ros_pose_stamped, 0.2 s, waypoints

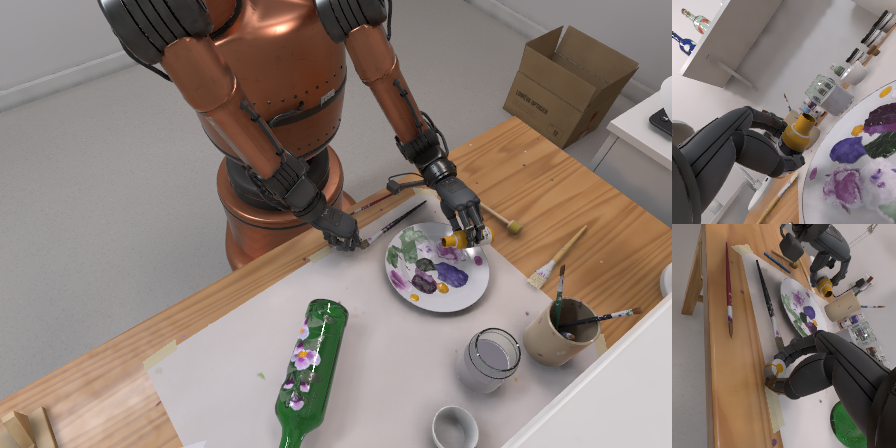R 462 -101 767, 0 0 -100, 76 64 0, 20, tips 13 23 104, 20 56 105, 5 55 105, -8 34 55. L 619 78 824, 70 -7 -71, -70 15 -70, 28, tips 13 -19 104, 20 -59 105, 6 -60 105, -8 -36 47. Camera 841 -376 1490, -47 33 -82, 57 82 0
right_pose: {position: {x: 0.4616, y: -0.1005, z: 0.7666}, orientation: {x: 0.422, y: 0.907, z: 0.000, w: 0.000}}
right_gripper: {position: 0.0203}
right_thumb: {thumb_x: 0.0127, thumb_y: 0.0229, thumb_z: 0.1041}
right_index: {index_x: 0.0197, index_y: 0.0562, index_z: 0.1052}
right_middle: {middle_x: 0.0052, middle_y: 0.0554, middle_z: 0.1047}
right_ring: {ring_x: -0.0084, ring_y: 0.0337, ring_z: 0.0549}
left_pose: {position: {x: 0.6186, y: 0.0776, z: 0.8238}, orientation: {x: -0.592, y: 0.711, z: -0.270, w: 0.267}}
left_gripper: {position: 0.0281}
left_thumb: {thumb_x: 0.0126, thumb_y: -0.0188, thumb_z: 0.1044}
left_index: {index_x: 0.0196, index_y: -0.0593, index_z: 0.1051}
left_middle: {middle_x: 0.0057, middle_y: -0.0597, middle_z: 0.1050}
left_ring: {ring_x: -0.0083, ring_y: -0.0359, ring_z: 0.0472}

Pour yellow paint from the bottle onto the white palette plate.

right_pose: {position: {x: 0.4615, y: -0.1005, z: 0.7665}, orientation: {x: 0.422, y: 0.907, z: 0.000, w: 0.000}}
right_gripper: {position: 0.0040}
right_thumb: {thumb_x: 0.0137, thumb_y: 0.0355, thumb_z: 0.1006}
right_index: {index_x: 0.0188, index_y: 0.0488, index_z: 0.1033}
right_middle: {middle_x: 0.0052, middle_y: 0.0490, middle_z: 0.1028}
right_ring: {ring_x: -0.0084, ring_y: 0.0337, ring_z: 0.0523}
left_pose: {position: {x: 0.6181, y: 0.0785, z: 0.8202}, orientation: {x: -0.573, y: 0.720, z: -0.242, w: 0.308}}
left_gripper: {position: 0.0134}
left_thumb: {thumb_x: 0.0144, thumb_y: -0.0350, thumb_z: 0.1002}
left_index: {index_x: 0.0186, index_y: -0.0509, index_z: 0.1030}
left_middle: {middle_x: 0.0053, middle_y: -0.0512, middle_z: 0.1023}
left_ring: {ring_x: -0.0083, ring_y: -0.0360, ring_z: 0.0472}
